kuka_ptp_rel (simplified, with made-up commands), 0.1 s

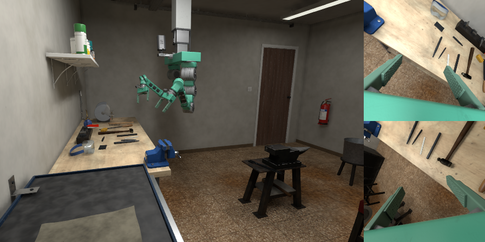R joints -17 -31 68 89 78 -135 -146, 386 -5 1156, 13 50 -85, 74 -63 -26, 104. L joints 53 -20 23 130 75 -129 -153, 326 483 1141, 62 5 -78, 29 -94 17, 104. Torso joints 435. Base. Camera 713 2106 1372, -32 -93 -19, -95 33 1

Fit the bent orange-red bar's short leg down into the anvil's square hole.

R: PTP_REL {A1 0.09, A2 -0.02, A3 0.04, A4 -0.01, A5 0.07, A6 -0.10, A7 -0.01}
L: PTP_REL {A1 -0.09, A2 -0.08, A3 -0.05, A4 0.08, A5 -0.09, A6 0.10, A7 0.00}
SET_base({forward -1.8, left -3.2, turn_left 1.19})
